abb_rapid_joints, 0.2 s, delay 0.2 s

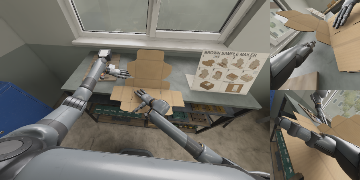R joints 4 31 -48 116 2 -47 28, 478 -22 833, 19 12 -97, 80 55 23, 96, tips 125 10 37, 34 146 93, 6 151 104, -22 145 97. L joints 41 24 -9 58 71 -72 -65, 685 193 857, 8 -18 -98, -39 90 -20, 29, tips 60 -102 74, 33 -143 96, 6 -153 101, -22 -144 97. Torso joints 696. Base. Head 5 52. Camera 126 8 1444, 61 5 -79, 9 -100 0
T_ROB_R: MoveAbsJ [4.0,31.4,-48.2,115.9,1.9,-47.2,27.7], vmax, fine, tool0;
T_ROB_R: g_MoveTo 96.0;
T_ROB_R: Set_thumb [125.1,10.4,37.1];
T_ROB_R: Set_index [33.7,145.7,93.1];
T_ROB_R: Set_middle [5.6,150.8,104.2];
T_ROB_R: Set_ring [-21.9,144.6,96.6];
T_ROB_L: MoveAbsJ [40.7,23.8,-9.4,57.5,71.5,-72.3,-64.9], vmax, fine, tool0;
T_ROB_L: g_MoveTo 29.3;
T_ROB_L: Set_thumb [60.1,-102.3,73.9];
T_ROB_L: Set_index [33.4,-143.0,96.1];
T_ROB_L: Set_middle [5.6,-153.1,101.4];
T_ROB_L: Set_ring [-21.8,-143.9,97.1];
Set_torso [696.0];
Set_base [0.0,0.0,0.0];
Set_head [5.1,52.0];

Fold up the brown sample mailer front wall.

T_ROB_R: MoveAbsJ [4.0,34.6,-46.7,122.9,5.6,-53.1,27.4], vmax, fine, tool0;
T_ROB_R: Set_thumb [125.3,10.5,37.1];
T_ROB_R: Set_index [33.7,143.7,96.0];
T_ROB_R: Set_middle [5.6,152.7,102.6];
T_ROB_R: Set_ring [-22.0,143.0,98.3];
T_ROB_L: MoveAbsJ [26.6,30.1,-3.5,77.5,69.8,-73.1,-54.4], vmax, fine, tool0;
T_ROB_L: g_MoveTo 28.3;
T_ROB_L: Set_thumb [58.8,-102.8,73.9];
T_ROB_L: Set_index [33.5,-143.0,96.2];
T_ROB_L: Set_ring [-22.2,-143.3,97.5];
